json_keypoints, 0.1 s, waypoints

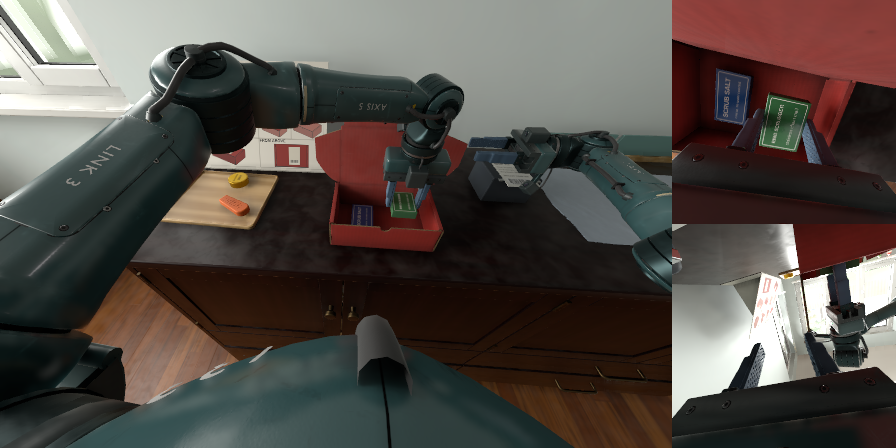R 624 -234 155, 7 100 -7, -100 7 0, 55. L 509 -78 78, 9 0 -100, 5 -100 0, 51. Base. Head 9 46. Camera 109 12 399, 69 10 -72, 15 -99 0
{"right": {"points": [615.8, -353.0, 162.9, 661.1, -236.0, 154.9, 586.2, -231.1, 154.8]}, "left": {"points": [497.4, -78.4, 197.7, 510.4, -113.8, 78.3, 507.1, -42.5, 78.1]}, "base": [0.0, 0.0, 0.000], "head": [0.150, 0.801]}

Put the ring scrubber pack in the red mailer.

{"right": {"points": [615.4, -353.0, 163.1, 660.8, -236.1, 155.1, 585.9, -231.1, 154.8]}, "left": {"points": [497.7, -78.3, 194.3, 511.4, -112.7, 75.1, 508.2, -43.7, 74.8]}, "base": [-0.1, -0.1, 0.000], "head": [0.153, 0.800]}
